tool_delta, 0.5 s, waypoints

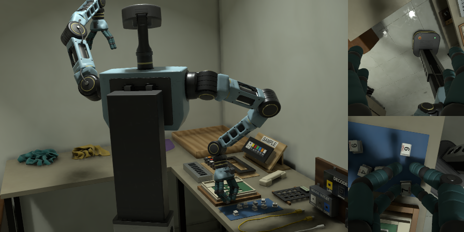R 194 775 1735, 16 93 -34, -89 -1 -46, 8, tips 19 -12 131, 19 12 131, -19 14 132, -19 -14 132. L -370 126 2153, 0 100 0, 98 0 -22, 112, tips 19 66 131, 19 -66 131, -19 -66 131, -19 66 131. Base. Camera 836, -1 22 97, 100 6 0

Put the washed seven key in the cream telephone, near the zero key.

R399433431472515507501i500500500m500495498r500505498 L502500501 B500500500
